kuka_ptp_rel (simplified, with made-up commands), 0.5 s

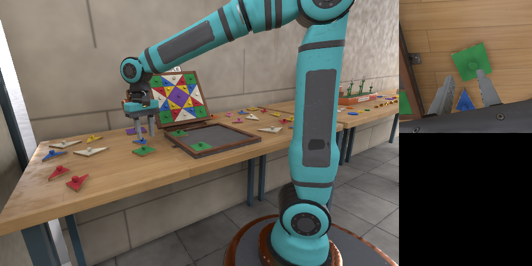R joints -34 -4 114 0 70 34, 508 302 65, 0 -1 -100, 0 100 -1, 36. Camera -183 603 286, 75 -60 -29, -63 -77 -4

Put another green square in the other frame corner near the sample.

PTP_REL {A1 -0.41, A2 0.45, A3 0.60, A4 0.00, A5 -1.05, A6 0.41}
